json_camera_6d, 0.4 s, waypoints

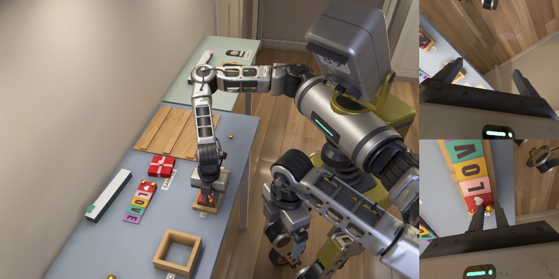R 5 197 1111, 5 73 68, 96 16 -24, 23. L 162 207 767, 5 73 69, 40 61 -68, 110. Base. Camera 952, -5 -73 -68
{"right": {"position": [0.005, 0.197, 1.111], "rotation": [0.279, -0.667, 0.690, 0.959, 0.158, -0.235], "gripper": 0.023}, "left": {"position": [0.162, 0.207, 0.767], "rotation": [0.916, -0.307, 0.258, 0.398, 0.615, -0.681], "gripper": 0.110}, "base": [0.000, 0.000, 0.000]}

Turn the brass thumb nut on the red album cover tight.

{"right": {"position": [0.005, 0.197, 1.112], "rotation": [0.574, -0.581, 0.577, 0.817, 0.366, -0.445], "gripper": 0.014}, "left": {"position": [0.163, 0.207, 0.766], "rotation": [0.916, -0.307, 0.258, 0.398, 0.615, -0.681], "gripper": 0.110}, "base": [-0.001, 0.000, 0.000]}
